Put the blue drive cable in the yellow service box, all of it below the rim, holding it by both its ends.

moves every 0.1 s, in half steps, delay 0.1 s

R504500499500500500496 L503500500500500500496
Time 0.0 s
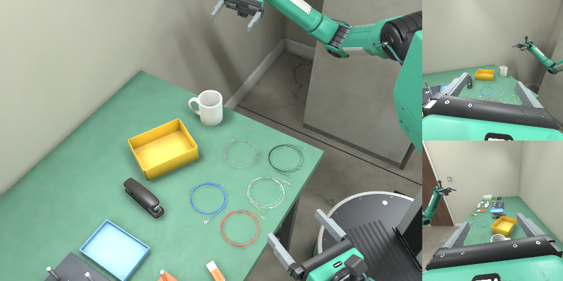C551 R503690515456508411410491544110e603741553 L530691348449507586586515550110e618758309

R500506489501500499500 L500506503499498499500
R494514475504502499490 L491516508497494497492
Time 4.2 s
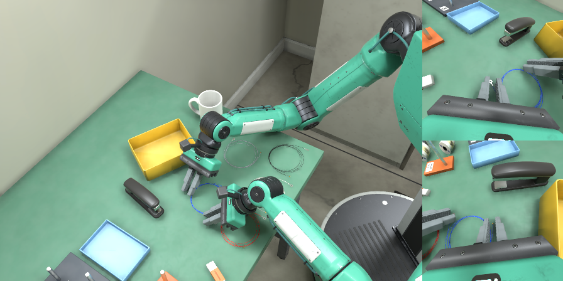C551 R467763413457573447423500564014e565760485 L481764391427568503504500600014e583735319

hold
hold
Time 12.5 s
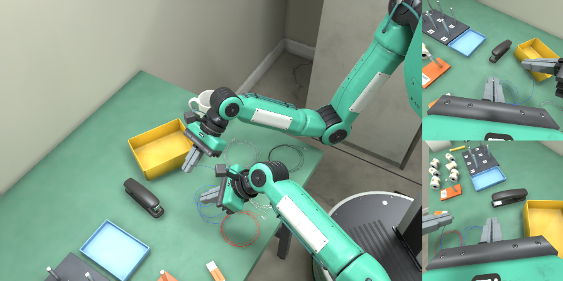C551 R468731414446570453433499575002e576743458 L481732391427566516520500598001e580698308

R493404507500492500500e434460496 L494402514501506504500
R487408513499490499500e429454500 L489408523501506504500
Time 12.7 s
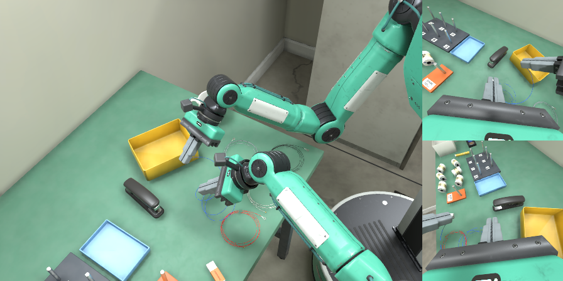C551 R467721415448570451431499573002e570739458 L481721392426565517522499597001e577693308

R480414520499488499500e426450505 L481416532500508506500
R472426525500488500500 L474426542500508506500
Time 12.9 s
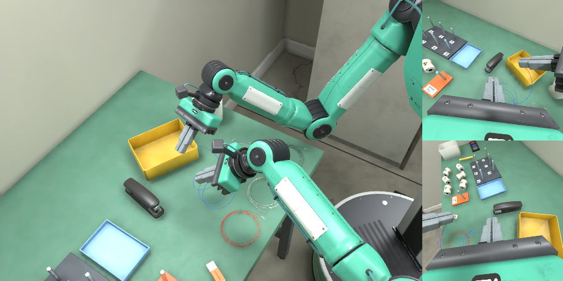C551 R465711416450570448428500569002e562734458 L478712395425563519525500597001e574689309

R462440535500486500500 L466440554501510507500
R455452539500486500500 L459452563501510507500e463470556
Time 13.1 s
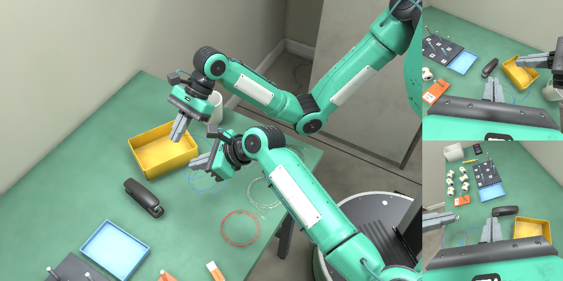C551 R461705420453570446425500566002e556729460 L475705401425562522528500596001e571685314

R449466545500486500500 L452466573501510507500
R446478548500484500500 L449478579504510507500
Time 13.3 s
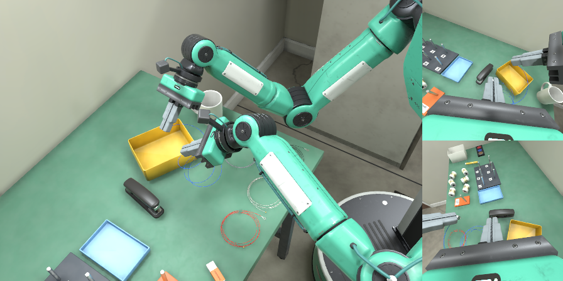C551 R457702423455570445422500563002e552727461 L471702407424560525531500595001e569683317

R442488552500484500500 L446488582503512508500
R442496552500484500500 L445494580503512508500
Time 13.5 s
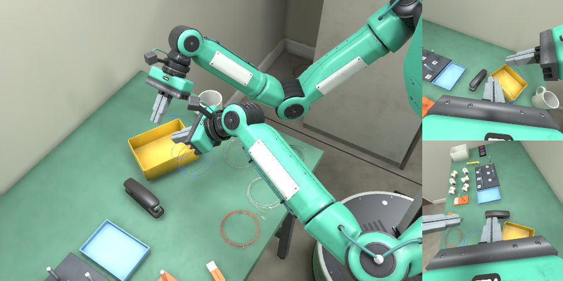C551 R448700430460570441417500556002e544719467 L463700418424558530536500593001e563681329

R445502549501486501500 L447502578503510508500
R448506546501488501500 L450506575503510508500
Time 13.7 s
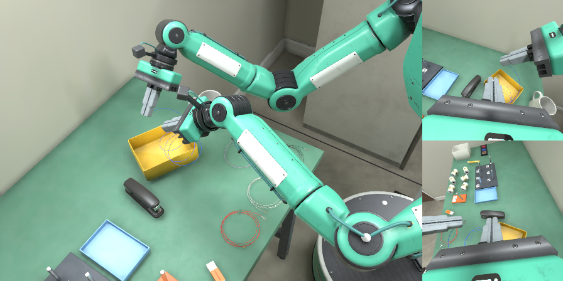C551 R442700436464571439414500551002e540713471 L456700427424555533540500592001e561680338

R455510539500488500500 L459510566504508507500
R460510534500490500500 L464510555503506506500
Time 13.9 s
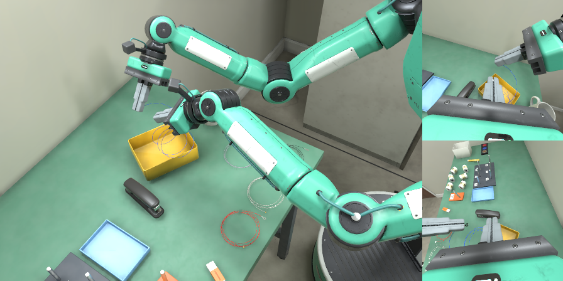C551 R436701441467571437412501547002e537709474 L451701435424553536543500590001e560679347

R470512527501492501500 L473512544501506504500
R480512520501494501500 L481512532501506504500
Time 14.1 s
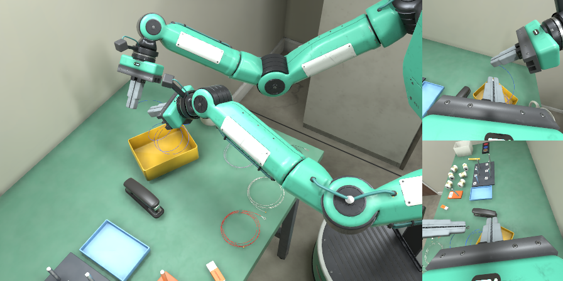C551 R432703444469571437410500544002e534705476 L447702440424552538545500589001e559678355

R487510513500496500500 L491512520
R493506507 L497510511
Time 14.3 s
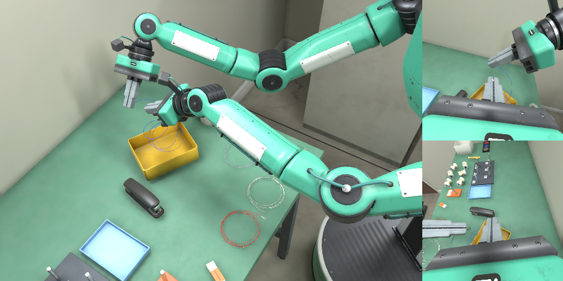C551 R430704446470571436409501543002e533703477 L445703443424551540546500589001e559678358

R500504503 L501504504501500501500
hold
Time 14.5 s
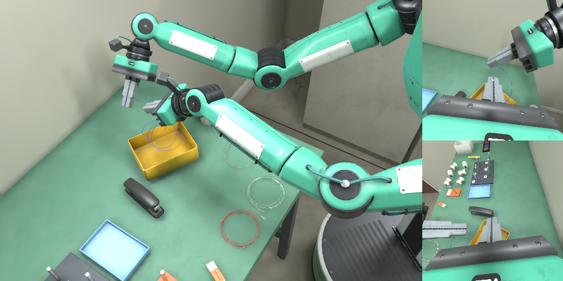C551 R429705446470571436409501542002e533702477 L445704444424551540546500589001e559678360

L507500496
hold
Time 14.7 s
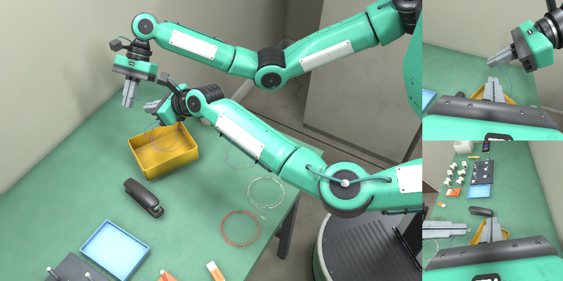C551 R429705447470571436409501543002e533702477 L445704444424551540546500589001e559678359

hold
hold
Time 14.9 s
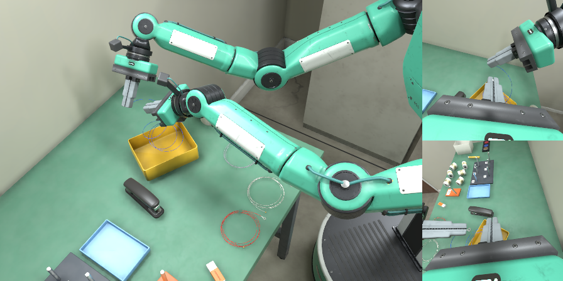C551 R429705447470571436410501543002e533702477 L445704443424551540546500589001e559678359

hold
hold
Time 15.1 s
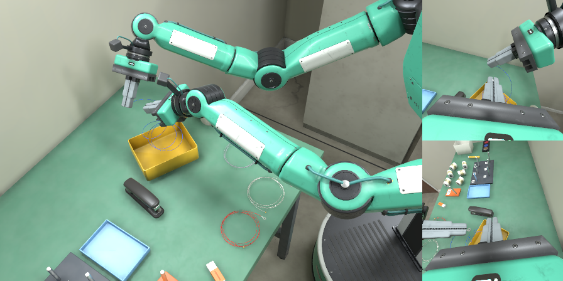C551 R429705447470571436410501543002e533702477 L445704443424551540546500589001e559678359

hold
hold
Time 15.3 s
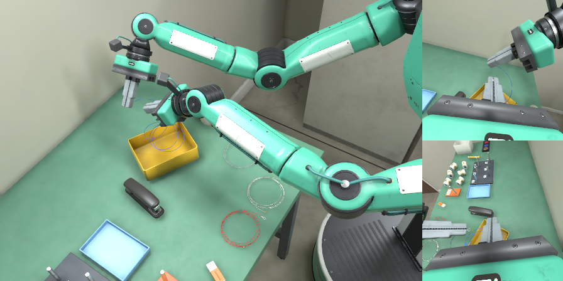C551 R429705447470571436410501543002e533702477 L445704443424551540546500589001e559678359

hold
hold
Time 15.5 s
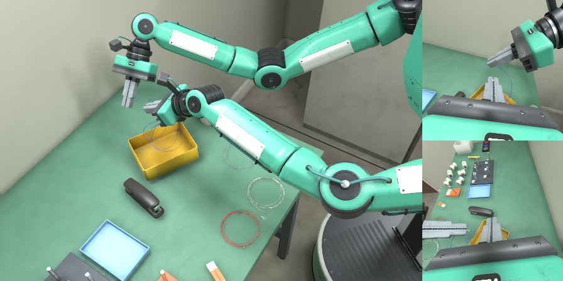C551 R429705447470571436409501543002e533702477 L445704443424551540546500589001e559678359

hold
hold
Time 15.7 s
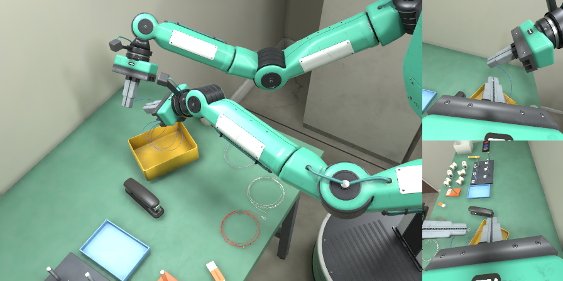C551 R429705447470571436409501543002e533702477 L445704443424551540546500589001e559678359

hold
hold
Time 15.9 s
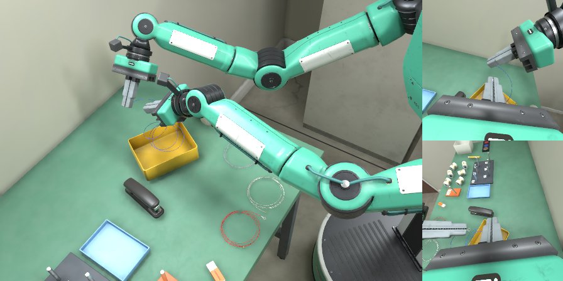C551 R429705446470571436409501543002e533702477 L445704443424551540546500589001e559678359

hold
hold
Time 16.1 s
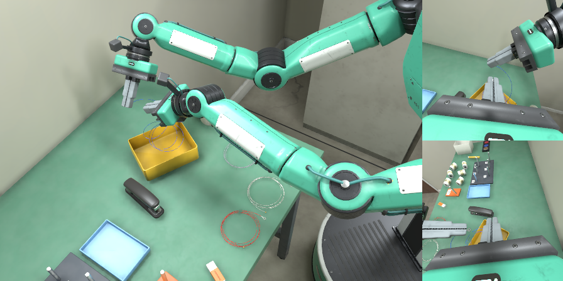C551 R429705446470571436409501543002e533702477 L445704443424551540546500589001e559678359

hold
R504506499 L506506500
R503514500 L504514501
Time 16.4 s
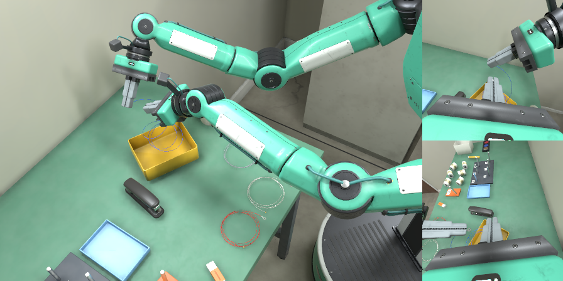C551 R429705446470571436409501543002e533703477 L445704443424551540546500589001e559679360

R500526503 L504526501
R497536503 L504536501
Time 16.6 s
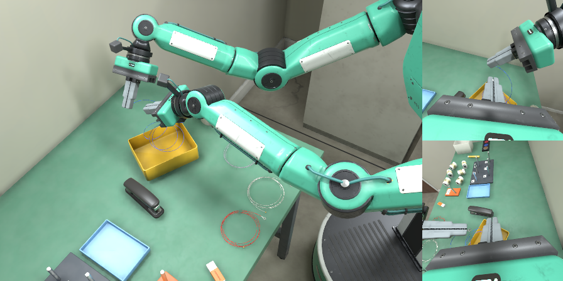C551 R429707447470571436409501543002e534703478 L445706444424551540546500589001e559680361

R496550501 L506552500500500503500
R493560501501500501500 L507562499501502504500
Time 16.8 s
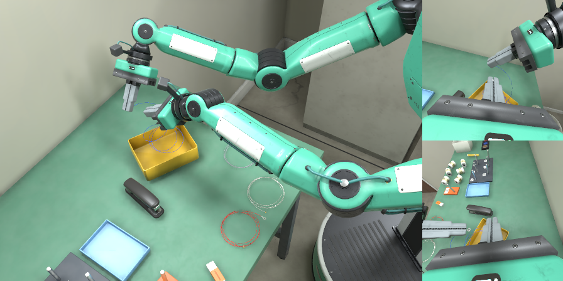C551 R428711447471571436409501542002e534704478 L444711444423550540546500589001e560682362

R492570500 L507570496503502506500
R494578497 L507578493503500506500
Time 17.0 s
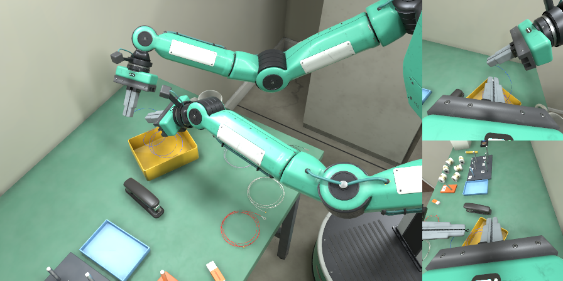C551 R427718447470571436409500542002e535705478 L444718444423549541547500588001e562686363

R500580497503500500500 L511580492
R504572496504500499500 L516572493501500501500
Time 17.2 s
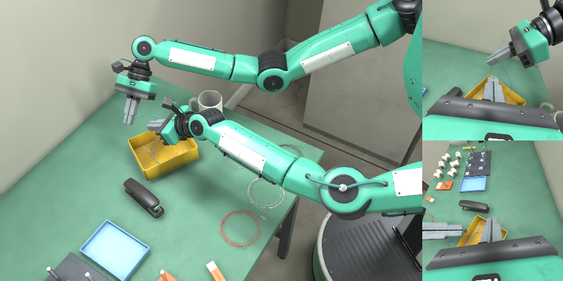C551 R426728447471571436409500542002e536707478 L444727444422547541547500588001e563691365

R514562494506500497500 L520562494501500501500
R520558494507500499500 L524554496500500500500
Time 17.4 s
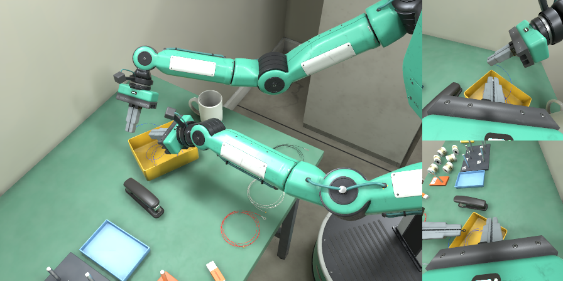C551 R426735447471573437409500542002e537708478 L444735443422546542547500588001e565695366

R524552496507500499500 L527546499499500499500
R525544497507500499500 L525538500499500496500
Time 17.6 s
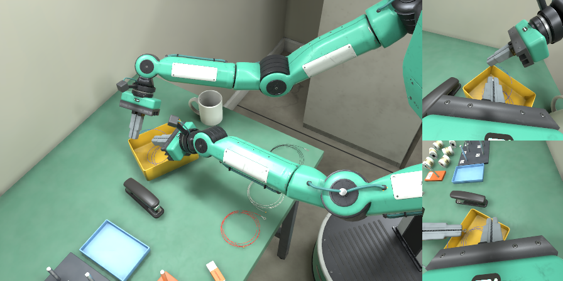C551 R428742446472574439409500542002e539711477 L446740443422546541547500588001e566697367

R525540500507500496500 L524530501497500494500
R523536500506500497500 L521522501497500494500
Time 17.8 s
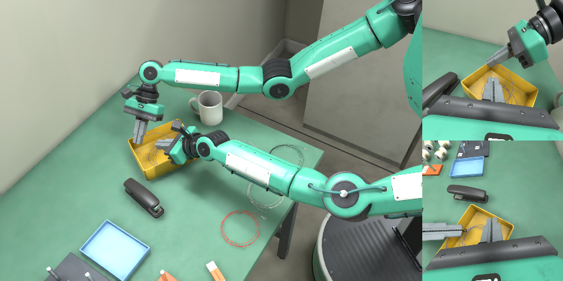C551 R430746446472576441409499542002e540714477 L447744443422548541547500588001e567698368

R518534499504500499500 L518520501
R514530497504500499500 L517516500497500497500
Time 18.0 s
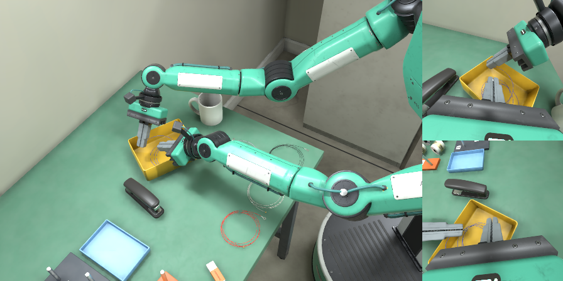C551 R432751447473578443409500542002e542716477 L448747443423550541547500588001e567698369

R508524497 L516512499
R506520497 L514508497
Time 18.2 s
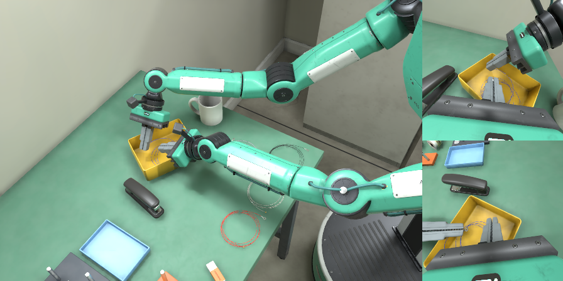C551 R433754446474579444409500542002e542716477 L448749444424551540547500588001e567698370

R504514499 L514506497
R506508500 L516502499501500499500
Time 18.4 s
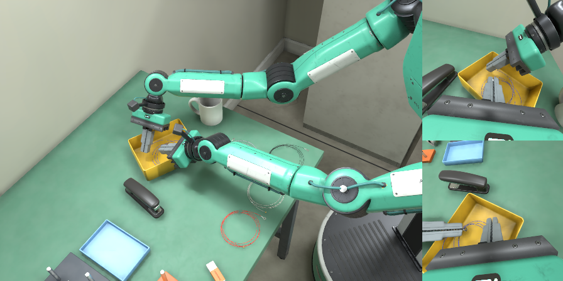C551 R433756446474579444409500542002e542717477 L448750443424551540547501588001e567699370

hold
L514498497
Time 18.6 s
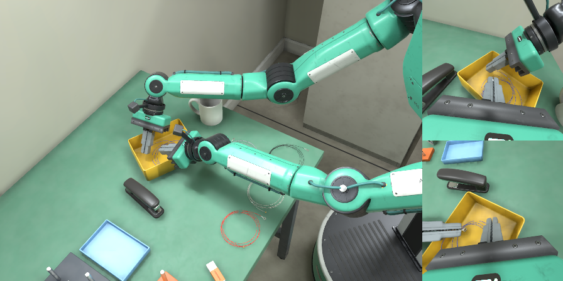C551 R433757446474579444409500542002e542717477 L448750444424551540547500588001e567699371

hold
hold
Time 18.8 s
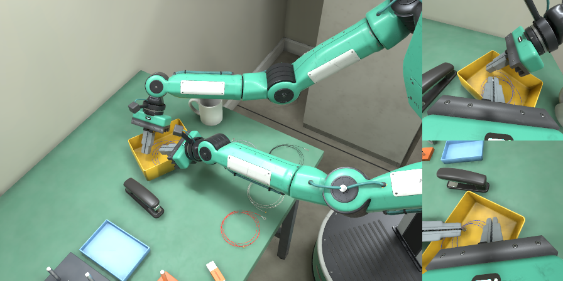C551 R433757446474579444409500542002e542717477 L448750444424551540547500588001e567699371

hold
R504498499
hold
R506498497 L516496496
hold
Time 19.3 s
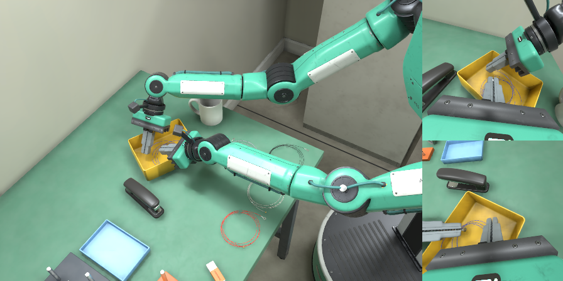C551 R433757446474579444409500542002e542717477 L449750443424551540547500588001e567699370

L514498497
hold
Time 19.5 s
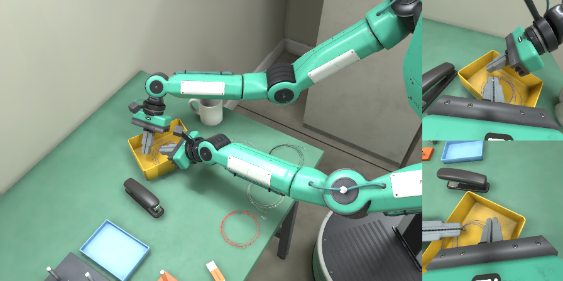C551 R433757446474579444409500542002e542717477 L449750443424551540547500588001e567699370

hold
R504496499500500500513 L514496497500500500514
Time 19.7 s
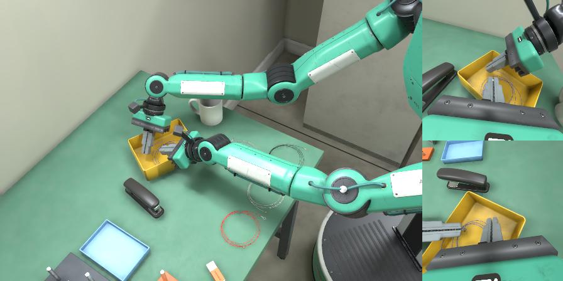C551 R433757446474579444409500542002e542717477 L449750443424551540547500588001e567699370

hold
R504498499
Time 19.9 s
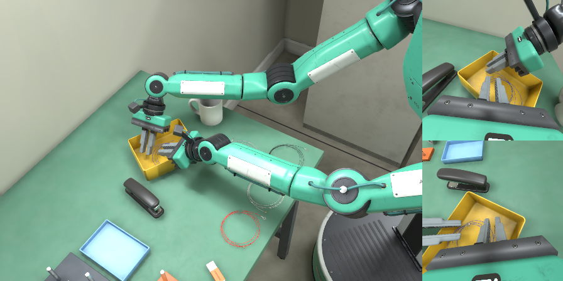C551 R433757446474579444409500542015e542717477 L449750443424551540547500588015e567699370

L513498499
R506490500 L513490499
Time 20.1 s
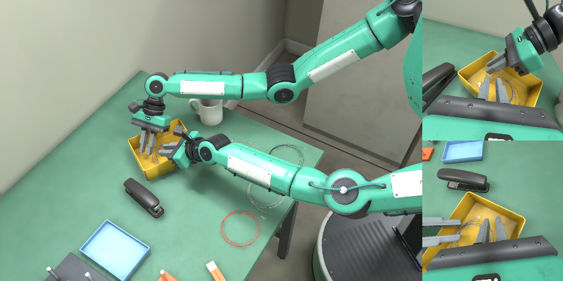C551 R433757446474579444409500542015e542717477 L449750443424551540547500588015e567699370

R506474503e484480507 L516474499
R508454509 L520456494e489486475
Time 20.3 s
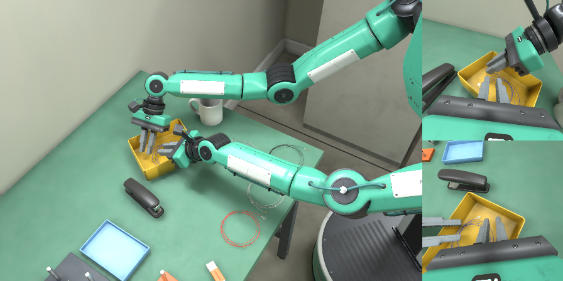C551 R433755446474579444409500542015e542717478 L449748444424551540547500588015e567699368

R513434513499500501503 L524438490
R523426517493500504515 L534426486499500499514
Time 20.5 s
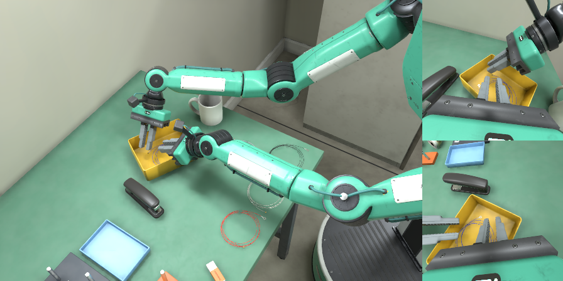C551 R433750447474579444409500542015e542717479 L450743443424551540546500589015e566698365

R538426524483500508500 L551428480
R551432531475500511514 L562434475497500497516
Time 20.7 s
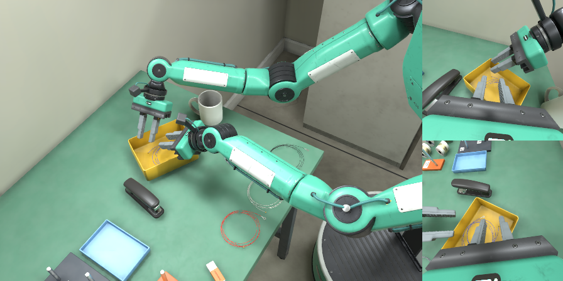C551 R437740450471575440409499542030e546721481 L455733440424552539546500589029e566698353

R555436533472500511500 L568440472
R551448528475500511506 L559450475499502496506
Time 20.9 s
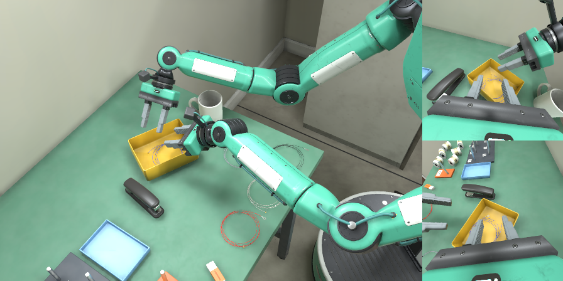C551 R443733454468567433409499542044e550726483 L462726437424552539546501589043e566698345

R538464519480498508500 L544468482
R523480511487498504500 L524482490
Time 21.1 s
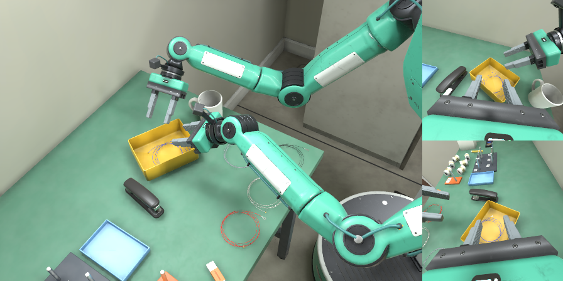C551 R447728457466560428409499542050e554729484 L467722435425554539546500589049e567697340

R510492504 L510494496
L504498499
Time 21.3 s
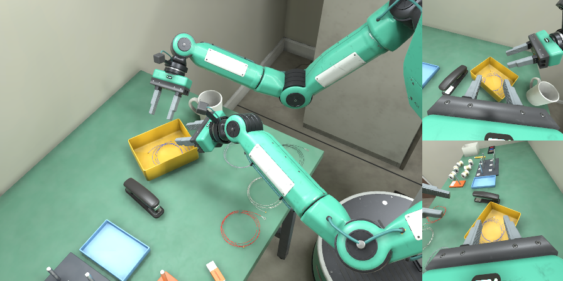C551 R448727457466559426409500542050e554730484 L468722434425554539546500589049e567697339

hold
hold
